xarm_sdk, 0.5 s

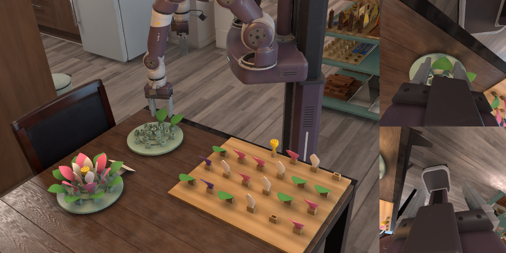R 323 -138 211, 0 0 -100, 0 -100 0, 94. L 415 133 62, -3 1 -100, -96 28 3, 57. Base. Camera 239 1498 872, 5 -84 -54, -100 -1 -7
right.set_servo_cartesian([322.6, -137.5, 211.4, 180.0, 0.1, 0.0])
right.set_gripper_position(850)
left.set_servo_cartesian([415.5, 132.9, 62.4, 178.3, 0.2, -106.5])
left.set_gripper_position(518)
base.move(0.0, 0.0, 0.0)

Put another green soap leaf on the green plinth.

right.set_servo_cartesian([322.5, -137.4, 211.4, 179.9, 0.1, 0.0])
left.set_servo_cartesian([401.0, 155.5, 119.6, 178.4, 0.2, -102.5])
left.set_gripper_position(564)
base.move(0.1, -0.1, 0.0)
